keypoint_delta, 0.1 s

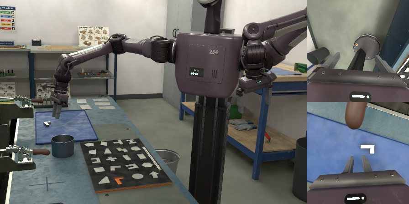R -478 557 1744, -16 98 -15, -64 1 76, 25. L 401 340 1297, 17 96 20, -92 23 -32, 110. Base. Camera 621, 1 26 97, 100 -4 0

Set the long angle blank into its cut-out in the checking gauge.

R473509531488499499494498503 L500500500 B500500500
